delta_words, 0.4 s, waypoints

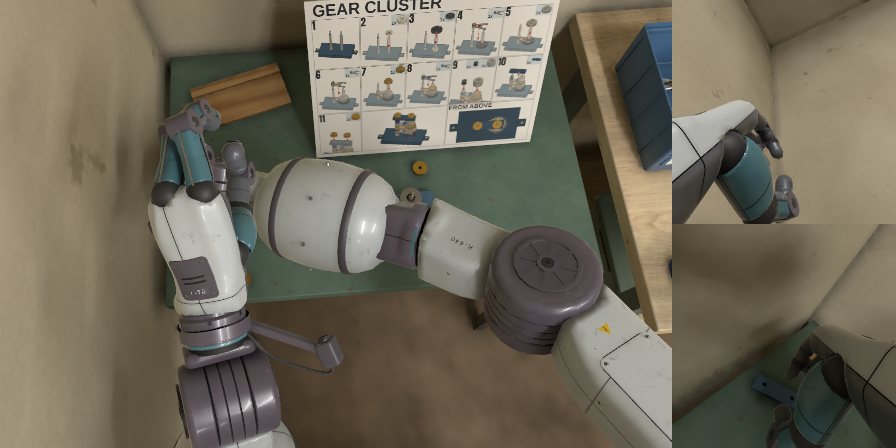R -254 950 393, -6 100 -3, -42 0 91, 24, tips 24 27 133, 25 89 135, 9 54 93. L -111 463 254, 2 15 99, 28 95 -15, 14, tips 24 -34 133, 26 -83 135, 9 -54 93. Camera 1849, -1 95 33, 100 1 0

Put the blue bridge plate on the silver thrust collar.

R left 7 down 24 away 15 ccw 1 close 3t500503500i500497500m500500499 L right 0 close 1t500500500i500501500m500500500
